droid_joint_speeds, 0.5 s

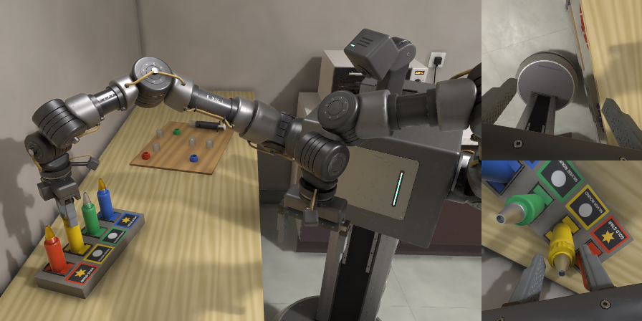R joints -47 134 20 62 -71 41 111, 519 -630 144, 0 0 -100, 27 96 0, 45. L joints 138 -5 -105 105 -57 41 -154, 384 -45 214, 0 0 -100, 0 -100 0, 110. Torso joints 621. Base. Camera 966 118 742, -76 -43 -49, -50 87 1

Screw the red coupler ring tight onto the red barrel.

[0.45, 0.09, -0.51, 0.10, 0.01, 0.29, -0.30, 0.59, 0.00, -0.01, 0.00, 0.00, 0.00, 0.00, 0.01, 0.00, 0.002, 0.000, 0.000, 0.000]
